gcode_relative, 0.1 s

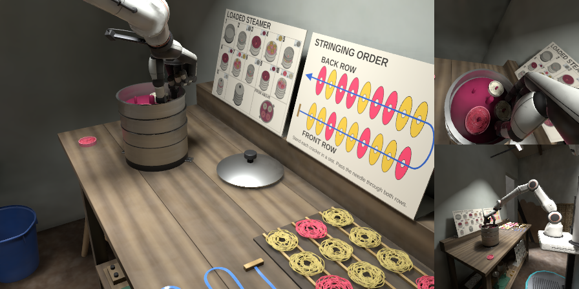R 730 33 192, 0 0 -100, 84 54 0, 40, tips 21 24 176, 22 108 178, 9 62 105, -14 56 91, -30 56 83. Base. Camera 97 -898 613, 59 67 -45, 75 -66 -1

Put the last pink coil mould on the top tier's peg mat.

G91 G1 X0.0 Y0.0 Z0.0 A0.0 B0.0 C0.0 S39.8
